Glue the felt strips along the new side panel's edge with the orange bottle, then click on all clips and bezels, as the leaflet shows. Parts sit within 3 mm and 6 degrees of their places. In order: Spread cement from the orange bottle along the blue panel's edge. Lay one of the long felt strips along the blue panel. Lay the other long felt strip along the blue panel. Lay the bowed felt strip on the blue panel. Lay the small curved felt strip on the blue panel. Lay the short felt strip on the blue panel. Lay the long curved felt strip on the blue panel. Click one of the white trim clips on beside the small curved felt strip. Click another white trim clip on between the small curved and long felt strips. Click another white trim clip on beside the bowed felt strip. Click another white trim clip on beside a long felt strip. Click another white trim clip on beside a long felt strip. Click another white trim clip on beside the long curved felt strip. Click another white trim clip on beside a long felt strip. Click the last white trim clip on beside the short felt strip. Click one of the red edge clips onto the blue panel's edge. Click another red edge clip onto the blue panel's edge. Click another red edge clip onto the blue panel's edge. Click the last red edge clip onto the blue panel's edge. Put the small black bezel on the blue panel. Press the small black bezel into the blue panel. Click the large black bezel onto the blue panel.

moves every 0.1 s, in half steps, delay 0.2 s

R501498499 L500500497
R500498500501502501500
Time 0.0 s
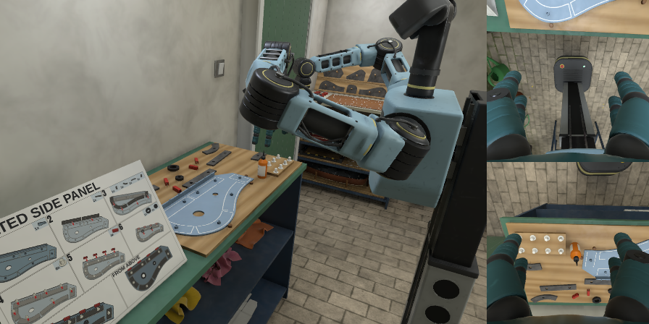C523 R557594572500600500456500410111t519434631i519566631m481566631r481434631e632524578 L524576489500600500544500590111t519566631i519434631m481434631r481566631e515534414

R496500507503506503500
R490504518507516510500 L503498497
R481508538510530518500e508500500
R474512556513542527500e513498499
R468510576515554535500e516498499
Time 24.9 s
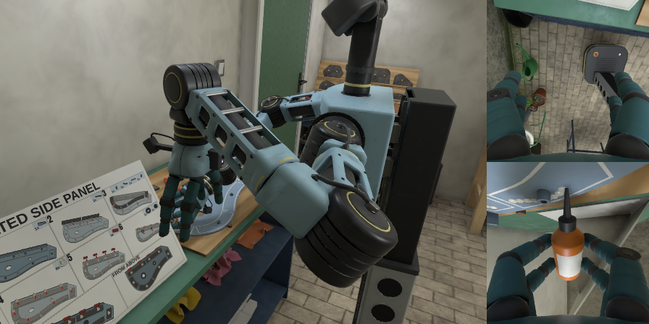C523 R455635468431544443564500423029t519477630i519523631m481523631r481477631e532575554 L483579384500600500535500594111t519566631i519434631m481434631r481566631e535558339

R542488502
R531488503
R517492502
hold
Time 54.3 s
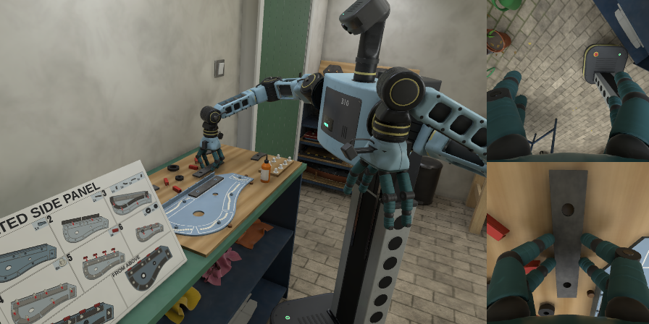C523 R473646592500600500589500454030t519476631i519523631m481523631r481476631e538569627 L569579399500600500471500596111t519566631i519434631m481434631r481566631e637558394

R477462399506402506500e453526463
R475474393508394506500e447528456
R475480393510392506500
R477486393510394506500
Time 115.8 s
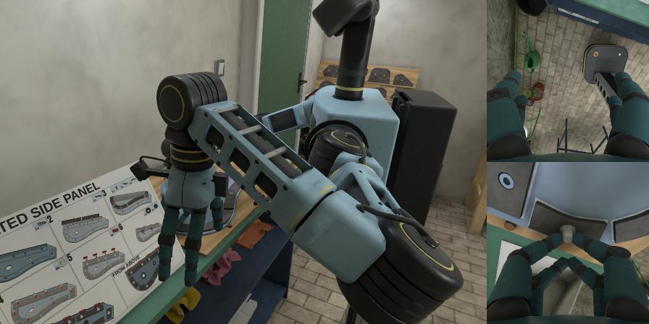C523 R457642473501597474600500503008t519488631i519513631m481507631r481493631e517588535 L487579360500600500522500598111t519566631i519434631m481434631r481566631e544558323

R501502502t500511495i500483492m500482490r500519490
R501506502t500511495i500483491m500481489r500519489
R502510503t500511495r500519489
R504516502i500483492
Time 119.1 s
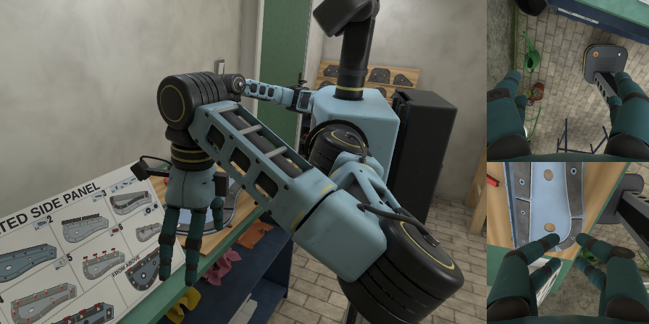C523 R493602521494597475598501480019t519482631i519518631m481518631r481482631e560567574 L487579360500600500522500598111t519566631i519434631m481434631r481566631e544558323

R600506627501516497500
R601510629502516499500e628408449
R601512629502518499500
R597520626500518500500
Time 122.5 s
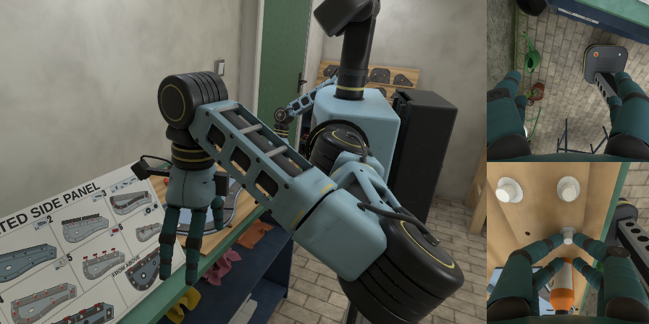C523 R540643583488597477588500453009t518488632i519513632m481513631r481487631e601544567 L487579360500600500522500598111t519566631i519434631m481434631r481566631e544558323

Rm500495500r500505500
Rm500495500r500505500
Rm500495500r500505500
Rt500505498i500492497m500495497r500505497
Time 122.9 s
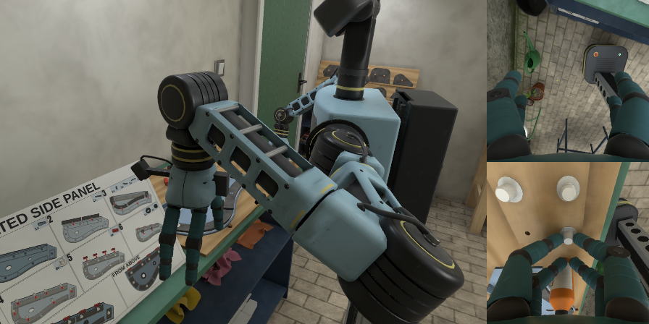C523 R540643583488597477588500453010t518487631i519514632m481508631r481492631e601544567 L487579360500600500522500598111t519566631i519434631m481434631r481566631e544558323

R500494500t500510496i500485494m500488493r500512493
R500482500t500514494i500479490m500483489r500517489
R500454500m500483491
R501424497r500516491
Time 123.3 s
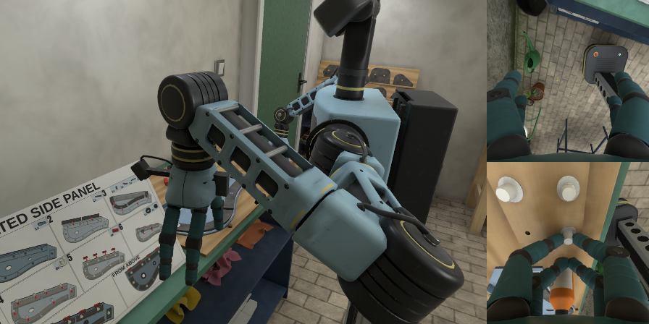C523 R540643583488597477588500453007t518489631i519512631m481506630r481495630e601544567 L487579360500600500522500598111t519566631i519434631m481434631r481566631e544558323

R497388495e536472471
R489366486e537472468
R466366467e524480478
R443384443
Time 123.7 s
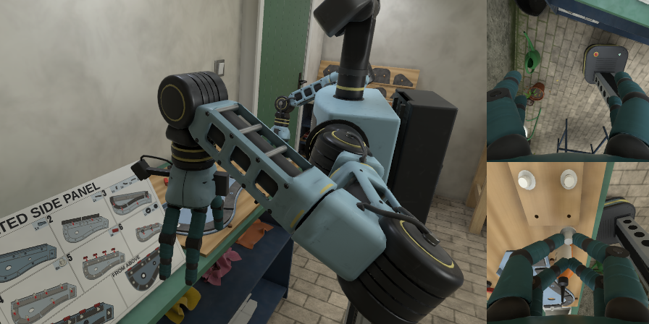C523 R540628583488597478588500453006t518489631i519512631m481506630r481495630e605540564 L487579360500600500522500598111t519566631i519434631m481434631r481566631e544558323

R418412421
R401436405
R392456394
R387470390
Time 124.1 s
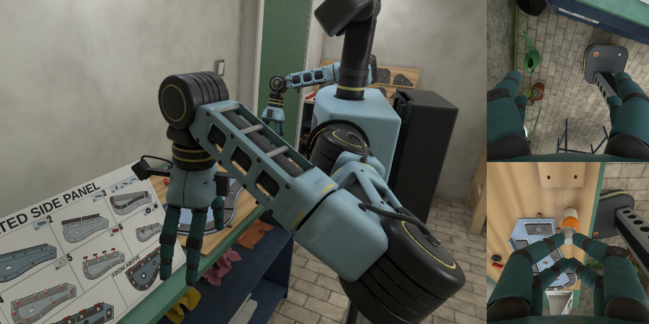C523 R529609573488597478588500453006t518489631i519512631m481506630r481495630e607537562 L487579360500600500522500598111t519566631i519434631m481434631r481566631e544558323

R385478387
R382484384
R384488385
R386492389
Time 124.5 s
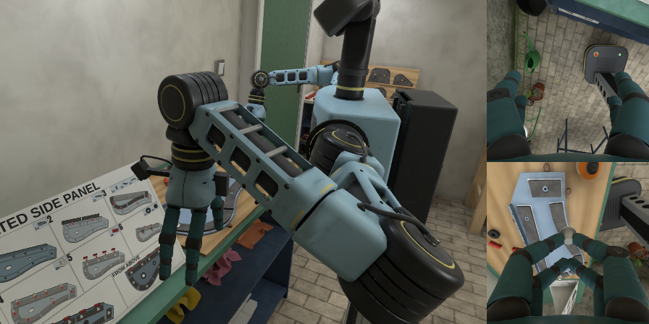C523 R509603554489597478588499453006t518489631i519512631m481506630r481495630e594544570 L487579360500600500522500598111t519566631i519434631m481434631r481566631e544558323

R390496391e346602499
R391498393
R389502389
R388504388
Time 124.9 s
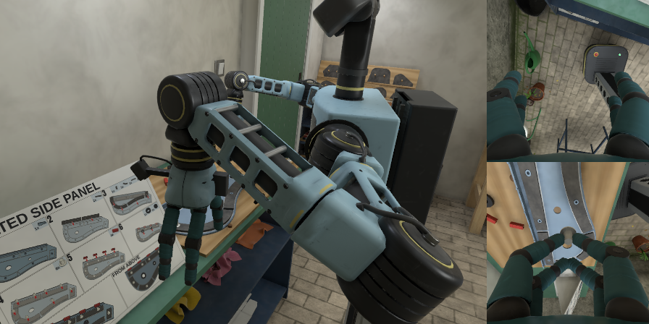C523 R489602535489597477588499453006t518489631i519512631m481506630r481495630e568564575 L487579360500600500522500598111t519566631i519434631m481434631r481566631e544558323

R385510387499500503500
R387514390
R390520391
R391528393
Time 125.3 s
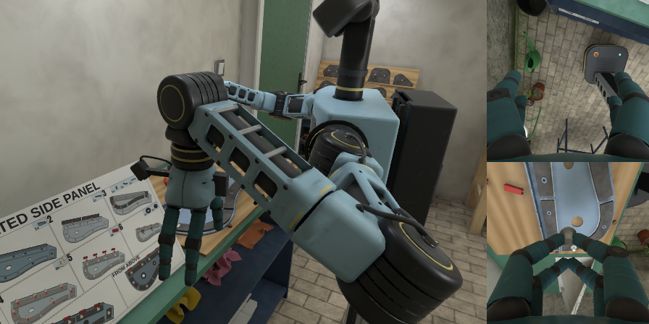C523 R469603515489597477588498453006t518489631i519512631m481506630r481495630e541574566 L487579360500600500522500598111t519566631i519434631m481434631r481566631e544558323

R396544397
R404564406
R426594428
R448618452
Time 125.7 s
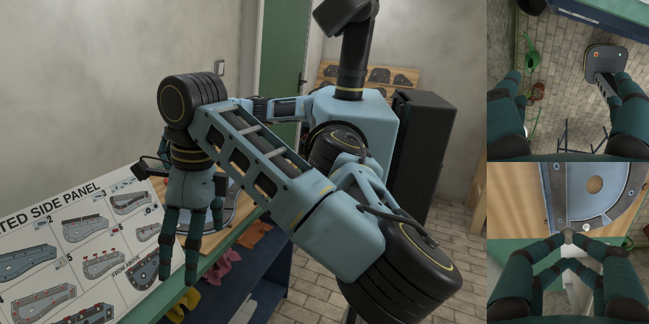C523 R450609496490597477588498453006t518489631i519512631m481506630r481495630e521576549 L487579360500600500522500598111t519566631i519434631m481434631r481566631e544558323

R473622479
R490608495
R499570503
hold
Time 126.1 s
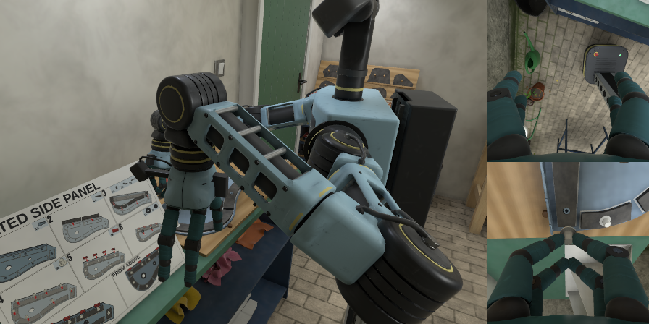C523 R440628487489597477588498453006t519489631i519512631m481506630r481495630e514580536 L487579360500600500522500598111t519566631i519434631m481434631r481566631e544558323

R503510505
hold
hold
hold
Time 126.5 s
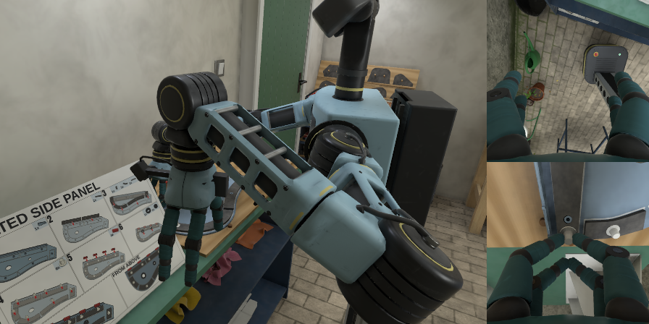C523 R440635487488597477588499453006t518489631i519512631m481506630r481495630e515584535 L487579360500600500522500598111t519566631i519434631m481434631r481566631e544558323

hold
R505498504
hold
R505498504
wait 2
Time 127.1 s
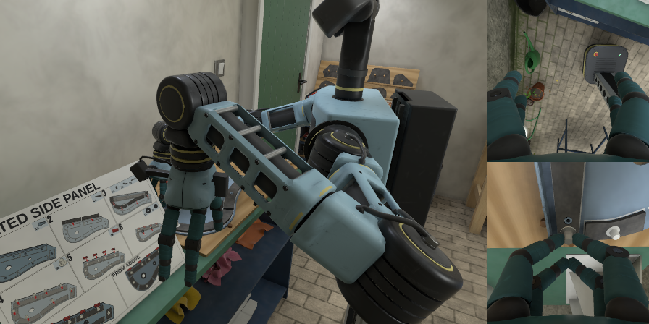C523 R441635487488597477588500453006t518489631i519512631m481506630r481495630e515584536 L487579360500600500522500598111t519566631i519434631m481434631r481566631e544558323

hold
R503510501
R503522501
R503532501
R503536501
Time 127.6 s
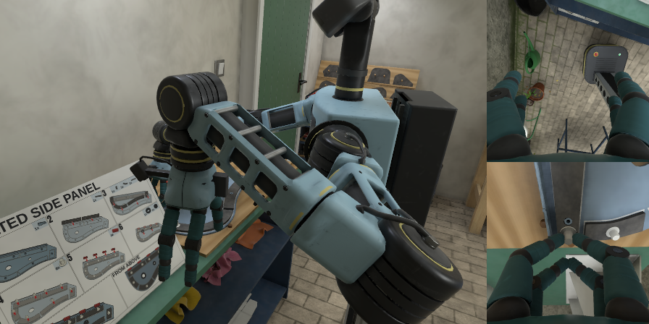C523 R441635488488597477588500453006t519489631i519512631m481506630r481495630e515584536 L487579360500600500522500598111t519566631i519434631m481434631r481566631e544558323

R501532502
R501526502
R503520501
R503518501
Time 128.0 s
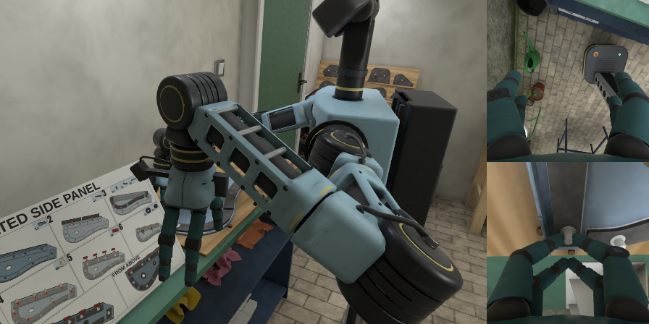C523 R441641488488597477588499453006t518489631i519512631m481506630r481495630e516586535 L487579360500600500522500598111t519566631i519434631m481434631r481566631e544558323

R503520501
R501522502
hold
hold
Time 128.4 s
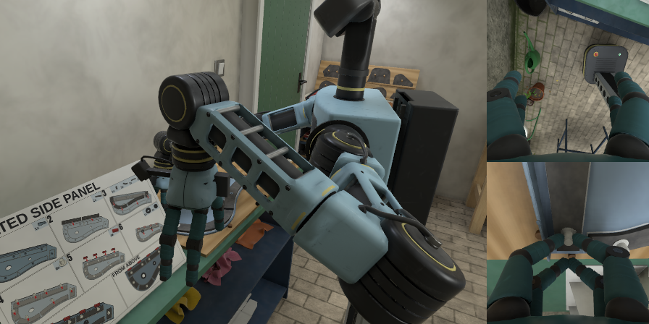C523 R441643488488597477588500453006t518490630i519512631m481506630r481495630e516586534 L487579360500600500522500598111t519566631i519434631m481434631r481566631e544558323

R503518501
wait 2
R503512501t500509497i500485494m500488494r500512494
R503506501t500503499i500495498m500496498r500504498
R503502501t500499500i500501500m500501500r500499500
R503500501t500497500i500503500m500503500r500497500
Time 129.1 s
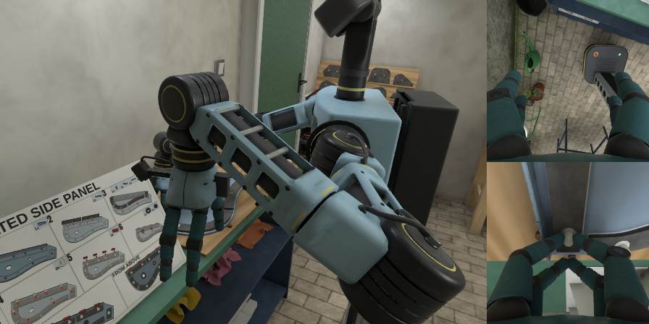C523 R441643488488597478588500453006t518490630i519512630m481506630r481495630e516587534 L487579360500600500522500598111t519566631i519434631m481434631r481566631e544558323

R503498501t500495500i500504500m500505500r500496500
R503496501t500496500
R503490501i500503500
R503482501i500501500m500505500r500495500
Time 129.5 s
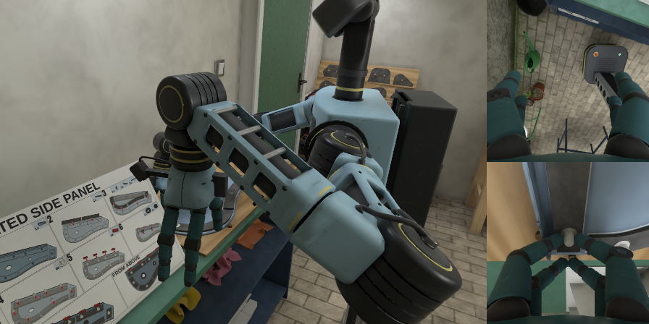C523 R440643488488597477588500453012t518487630i519515630m481509630r481492630e516587534 L486579360500600500522500598111t519566631i519434631m481434631r481566631e544558323

R504464502i500499501m500505501r500494501
R506450510t500498501i500500501m500506501r500493501
R521444539
R539452572500498500500i500501500
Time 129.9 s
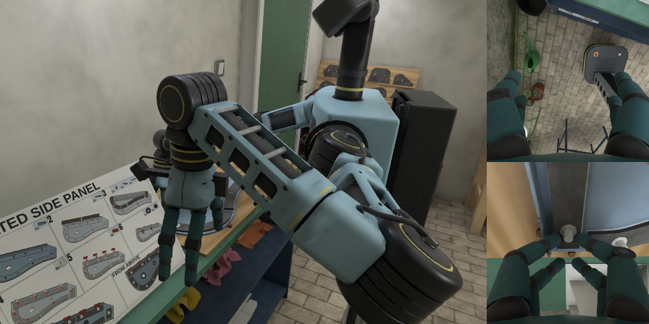C523 R441641488488597477588500453016t518484630i519517630m481514630r481487630e516586535 L487579360500600500522500598111t519566631i519434631m481434631r481566631e544558323

R557464603
R568474620r500499500
R574484631
R579488635
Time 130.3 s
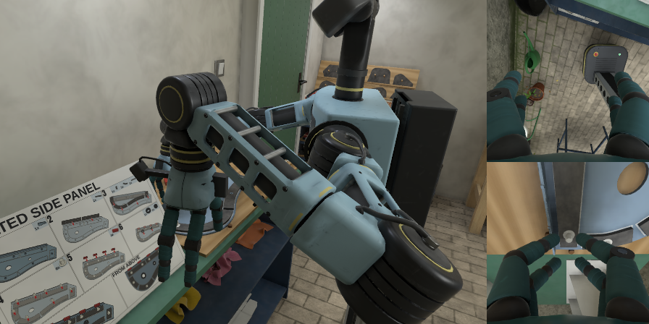C523 R446632497487596477588501453019t518483631i519518631m481517631r481483631e521583545 L487579360500600500522500598111t519566631i519434631m481434631r481566631e544558323

R582490637
R587492637
R590494635
R593496631
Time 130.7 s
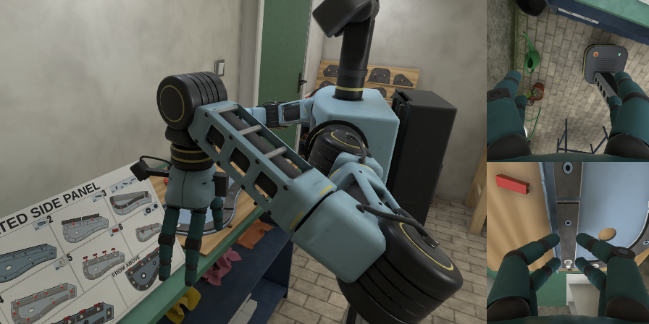C523 R459629520487596477588501453019t518483631i519518631m481518631r481482631e537581561 L487579360500600500522500598111t519566631i519434631m481434631r481566631e544558323

R592496627
R594498621
R599500618
R605500617
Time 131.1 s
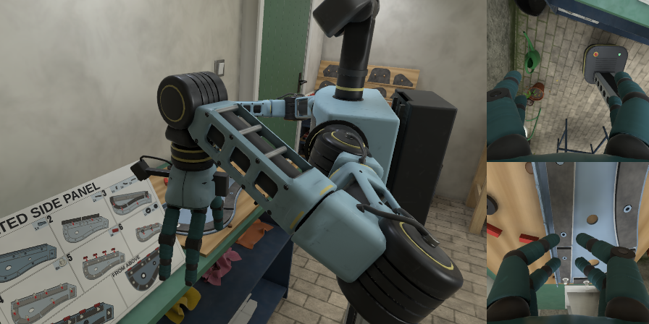C523 R474628543487596477588500453019t518483631i519518631m481518631r481482631e556575571 L487579360500600500522500598111t519566631i519434631m481434631r481566631e544558323

R610502613
R614502611
R615504610
R619506608
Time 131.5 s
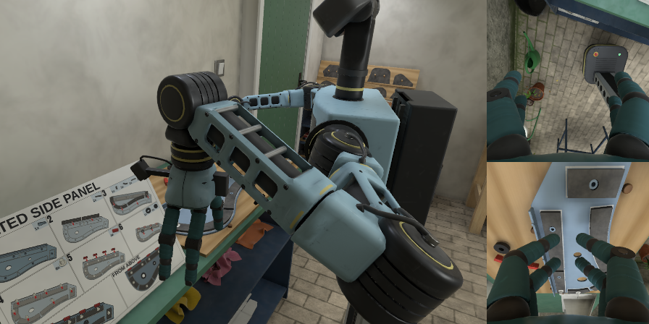C523 R492629564487596476588500453019t518483631i519518631m481518631r481482631e574563575 L487579360500600500522500598111t519566631i519434631m481434631r481566631e544558323

R616508600
R615510594
R614514593
R611518587
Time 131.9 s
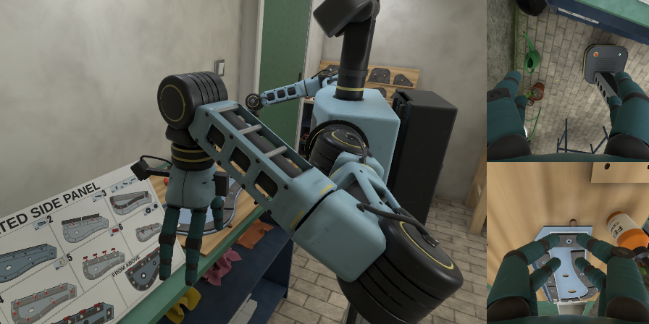C523 R512630583487596476588500453019t518483631i519518631m481518631r481482631e587550573 L487579360500600500522500598111t519566631i519434631m481434631r481566631e544558323

R588522569
R560520546
R531514524502500499500
hold
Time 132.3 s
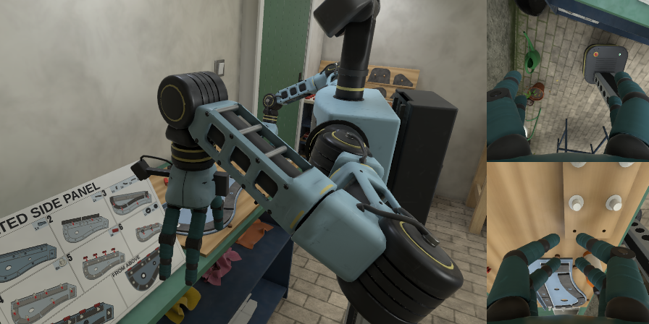C523 R531633599487596476588500453019t518483631i519518631m481518631r481482631e592544571 L487579360500600500522500598111t519566631i519434631m481434631r481566631e544558323

hold
hold
hold
hold
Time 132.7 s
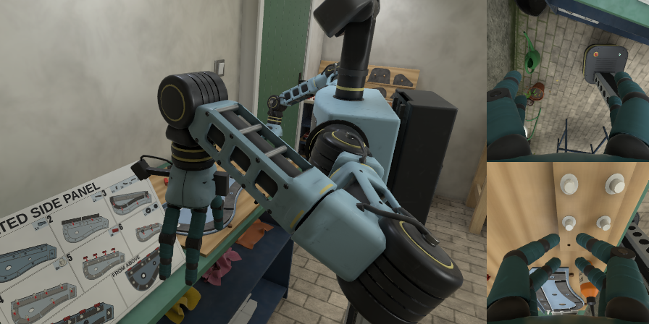C523 R534635602488596477588500453019t518483631i519518631m481518631r481482631e592545571 L487579360500600500522500598111t519566631i519434631m481434631r481566631e544558323

R502498496
R501498495
hold
hold
hold
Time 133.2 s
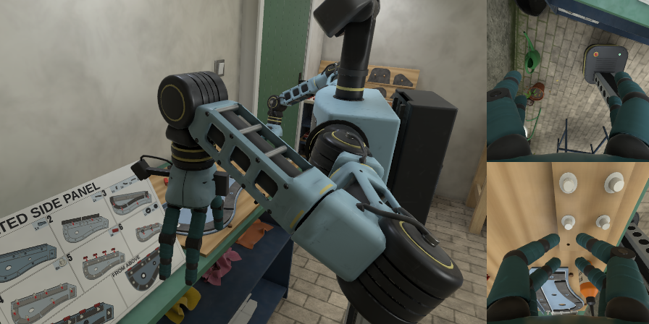C523 R534635601488597477588500453019t518483631i519518631m481518631r481482631e592544571 L487579360500600500522500598111t519566631i519434631m481434631r481566631e544558323

R499514498
R499528498
R501542497
R501542497t500505500i500495500m500495500r500505500
R502530499
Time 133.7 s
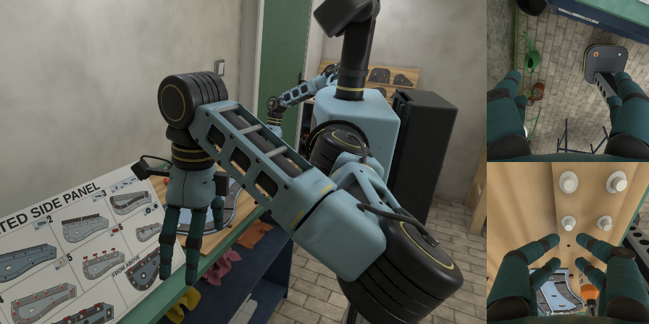C523 R534637601488597477588500453019t518483631i519518631m481518631r481482631e591545571 L487579360500600500522500598111t519566631i519434631m481434631r481566631e544558323

R502516499t500505500m500495500
R502506499t500505500i500495500m500495500r500505500
Rt500505500i500499500m500495500r500505500
Rt501500500m500495500r500505500
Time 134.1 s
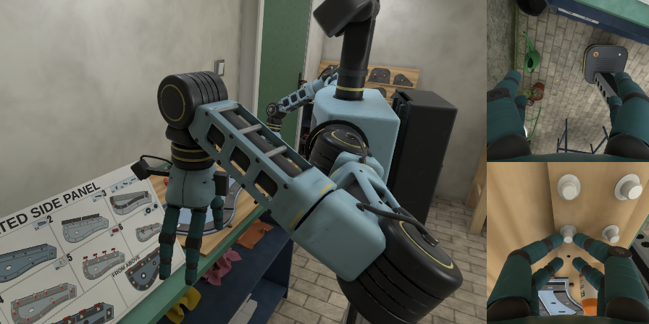C523 R534643601488596477588500453010t518487631i519514631m481513631r481486631e590548572 L487579360500600500522500598111t519566631i519434631m481434631r481566631e544558323

Rm500495500r500505500
Rt500499499i500500499m500495500r500505500
Rt500503499i500497499m500498499r500502499
Rt500507498i500492497m500494497r500506497
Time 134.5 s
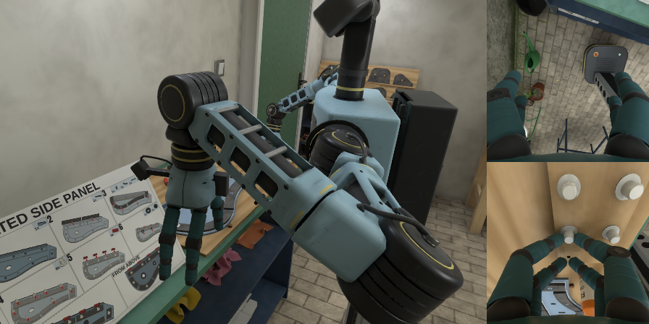C523 R534643601488597477588500453010t519488632i519514631m481508631r481492631e590548572 L487579360500600500522500598111t519566631i519434631m481434631r481566631e544558323

Rt500508498i500490497m500492496r500507496
R502494499
R502486499i500490497r500507497
R501462497i500489496m500492496
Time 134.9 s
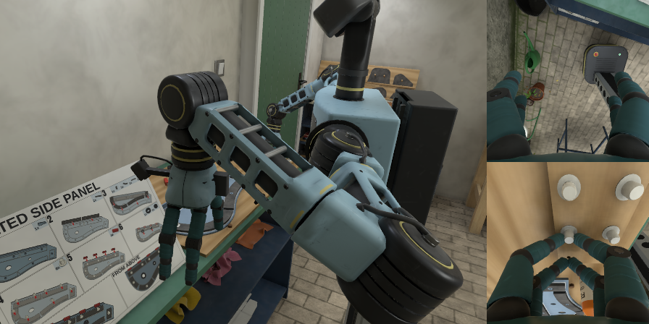C523 R534643601488597477588500453007t519490631i519514631m481506631r481494630e590548572 L487579360500600500522500598111t519566631i519434631m481434631r481566631e544558323

R498436492t500506497r500508496e522474489
R490410471e532464483
R479394445t500508496i500487494m500490495r500510495
R466398413t500509496i500485493m500488494r500512494
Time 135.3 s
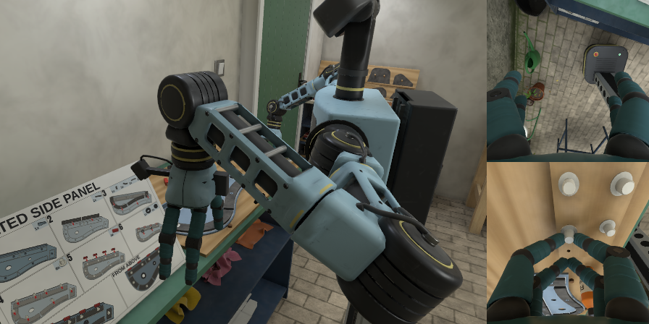C523 R534638601488597477588500453007t519490631i519513631m481506630r481494630e591545571 L487579360500600500522500598111t519566631i519434631m481434631r481566631e544558323

R456410389t500510496i500483493m500486493r500513494
R451428371t500511495i500482492m500485492r500515492
R447442361t500512495i500480491m500483491r500516491
R444456356
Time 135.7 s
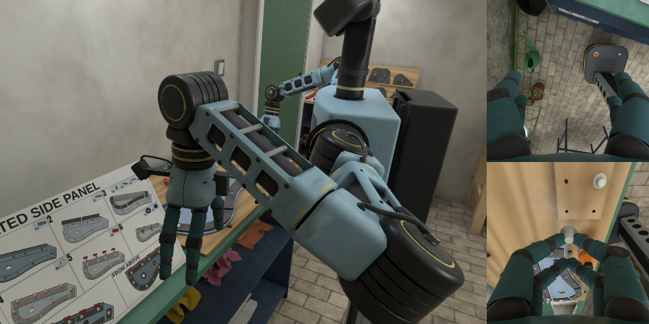C523 R528621588488597478588501453006t519490631i519513631m481505630r481494630e597537567 L487579360500600500522500598111t519566631i519434631m481434631r481566631e544558323

R444468352
R443478350e471526522
R443486350e454550532
R443492355
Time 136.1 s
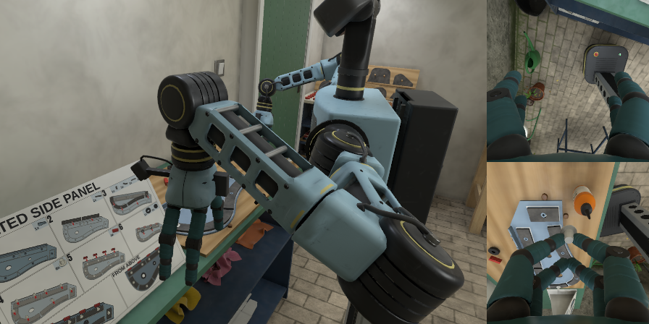C523 R519612564488597478588500453005t519490631i519512631m481505630r481494630e597534566 L487579360500600500522500598111t519566631i519434631m481434631r481566631e544558323

R446498360
R443506359
R443512355
R440520354
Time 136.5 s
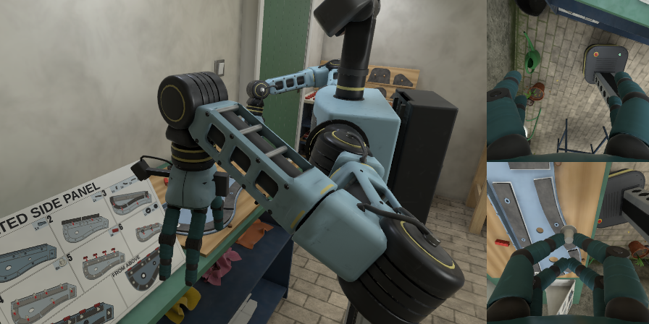C523 R509610538489597478589500453005t519490631i519512631m481505630r481494630e587545573 L487579360500600500522500598111t519566631i519434631m481434631r481566631e544558323

R443528355498502501500e350660460
R444538356
R448548359
R451568368
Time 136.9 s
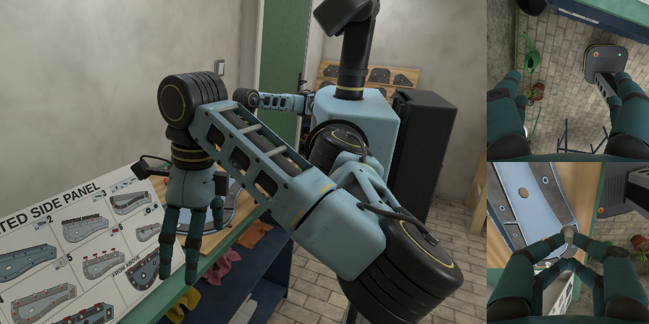C523 R499614513489597477588499453005t519490631i519512631m481505630r481494630e563576572 L487579360500600500522500598111t519566631i519434631m481434631r481566631e544558323

R458584383
R469588414
R483578445
R494552475
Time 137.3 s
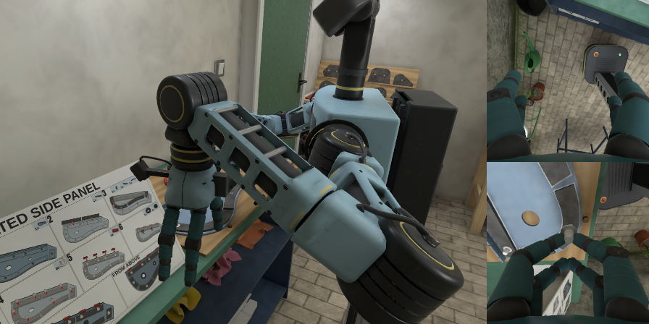C523 R489624490489597478588499453005t519490631i519512631m481505630r481494630e543592558 L487579360500600500522500598111t519566631i519434631m481434631r481566631e544558323

hold
hold
hold
hold
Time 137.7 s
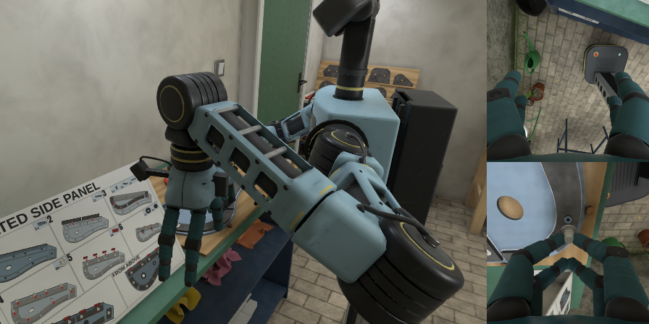C523 R487635482489597477588499453005t519490631i519512631m481505630r481494630e540597553 L487579360500600500522500598111t519566631i519434631m481434631r481566631e544558323

hold
hold
R502500503
R503500505
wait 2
